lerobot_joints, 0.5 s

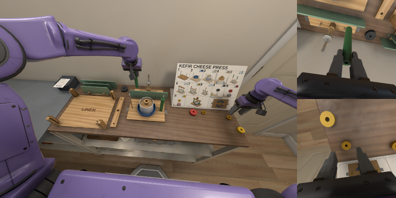R joints 140 69 24 88 -47 -88 32, 488 -504 83, -1 0 -100, -1 100 0, 47. L joints 147 8 27 89 -26 -52 54, 617 125 234, 43 0 -90, -1 100 0, 21. Torso joints 753. Base. Camera 126 6 603, 63 5 -78, 8 -100 0
{"right_j1.pos": 139.9, "right_j2.pos": 69.0, "right_j3.pos": 23.9, "right_j4.pos": 87.7, "right_j5.pos": -47.0, "right_j6.pos": -87.5, "right_j7.pos": 31.7, "right_grip.pos": 49, "left_j1.pos": 147.4, "left_j2.pos": 7.5, "left_j3.pos": 27.1, "left_j4.pos": 89.1, "left_j5.pos": -26.4, "left_j6.pos": -51.7, "left_j7.pos": 54.2, "left_grip.pos": 22, "t1.pos": 752.8, "forward.pos": 0.0, "left.pos": 0.0, "turn_left.pos": 0.0}

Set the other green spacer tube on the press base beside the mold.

{"right_j1.pos": 139.9, "right_j2.pos": 69.0, "right_j3.pos": 24.0, "right_j4.pos": 87.7, "right_j5.pos": -47.0, "right_j6.pos": -87.4, "right_j7.pos": 31.7, "right_grip.pos": 49, "left_j1.pos": 167.8, "left_j2.pos": 15.5, "left_j3.pos": 28.0, "left_j4.pos": 105.8, "left_j5.pos": -21.3, "left_j6.pos": -60.0, "left_j7.pos": 57.4, "left_grip.pos": 13, "t1.pos": 752.8, "forward.pos": 0.1, "left.pos": 0.0, "turn_left.pos": 0.0}
